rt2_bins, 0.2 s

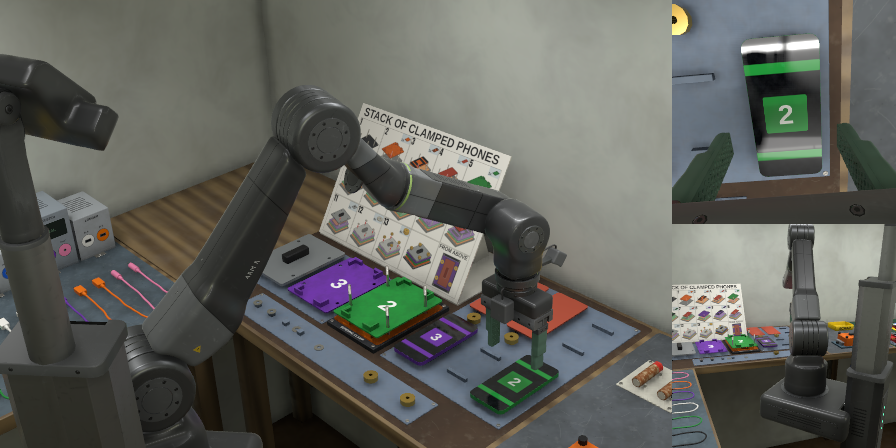R 321 -529 82, 0 0 -100, -66 -75 0, 81. Camera -1004 -496 1038, 87 16 -47, 15 -99 -7

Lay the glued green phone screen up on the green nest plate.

0 127 128 116 129 127 128 67
